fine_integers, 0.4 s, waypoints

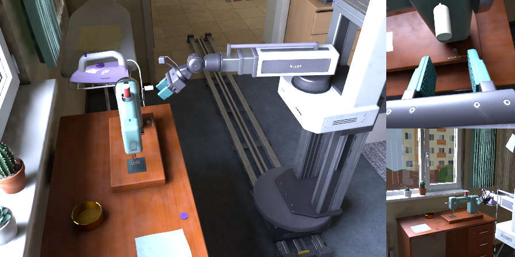R 669 -86 197, 78 -1 -63, -1 -100 0, 48. Camera 795 1165 1016, -15 -76 -63, -98 21 -1
66900,-8617,19676,28285,-138,13543,4775

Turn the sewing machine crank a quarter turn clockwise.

63777,-8596,18514,28840,-136,12311,4775
